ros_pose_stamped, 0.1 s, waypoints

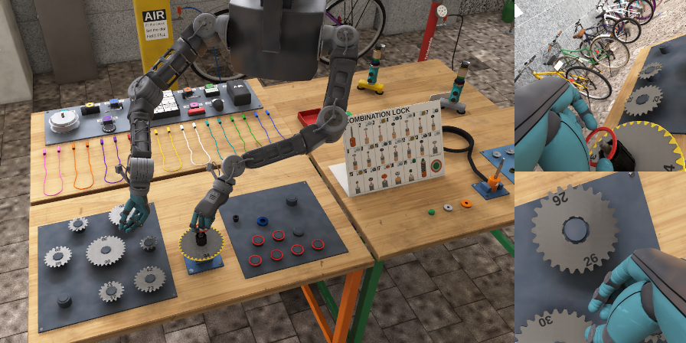R 655 -387 67, 74 -35 -58, -53 24 -81, 14, tips 15 32 125, 23 61 126, 6 61 125, -10 40 66. L 670 -109 138, 24 -11 -97, -91 33 -26, 23, tips 17 -21 107, 17 -73 108, 6 -45 62, -10 -44 56. Base. Camera 1690 255 1303, -74 -14 -65, -20 98 2
right_pose: {position: {x: 0.6551, y: -0.3874, z: 0.0672}, orientation: {x: -0.479, y: 0.749, z: -0.387, w: 0.244}}
right_gripper: {position: 0.0143}
right_thumb: {thumb_x: 0.0152, thumb_y: 0.0320, thumb_z: 0.1247}
right_index: {index_x: 0.0235, index_y: 0.0613, index_z: 0.1256}
right_middle: {middle_x: 0.0062, middle_y: 0.0614, middle_z: 0.1254}
right_ring: {ring_x: -0.0100, ring_y: 0.0402, ring_z: 0.0663}
left_pose: {position: {x: 0.6701, y: -0.1089, z: 0.1377}, orientation: {x: -0.566, y: 0.814, z: -0.112, w: 0.067}}
left_gripper: {position: 0.0233}
left_thumb: {thumb_x: 0.0169, thumb_y: -0.0209, thumb_z: 0.1068}
left_index: {index_x: 0.0167, index_y: -0.0731, index_z: 0.1077}
left_middle: {middle_x: 0.0062, middle_y: -0.0454, middle_z: 0.0624}
left_ring: {ring_x: -0.0101, ring_y: -0.0436, ring_z: 0.0560}
base: {forward: 0.0000, left: 0.0000, turn_left: 0.000}

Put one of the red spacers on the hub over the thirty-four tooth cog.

right_pose: {position: {x: 0.6610, y: -0.3913, z: 0.0572}, orientation: {x: -0.479, y: 0.749, z: -0.387, w: 0.244}}
right_gripper: {position: 0.0148}
right_thumb: {thumb_x: 0.0155, thumb_y: 0.0311, thumb_z: 0.1242}
right_index: {index_x: 0.0235, index_y: 0.0620, index_z: 0.1250}
right_middle: {middle_x: 0.0062, middle_y: 0.0611, middle_z: 0.1257}
right_ring: {ring_x: -0.0100, ring_y: 0.0402, ring_z: 0.0664}
left_pose: {position: {x: 0.6721, y: -0.1085, z: 0.1237}, orientation: {x: -0.566, y: 0.814, z: -0.112, w: 0.067}}
left_gripper: {position: 0.0081}
left_thumb: {thumb_x: 0.0170, thumb_y: -0.0278, thumb_z: 0.1053}
left_index: {index_x: 0.0178, index_y: -0.0661, index_z: 0.1054}
left_middle: {middle_x: 0.0062, middle_y: -0.0454, middle_z: 0.0623}
left_ring: {ring_x: -0.0101, ring_y: -0.0436, ring_z: 0.0559}
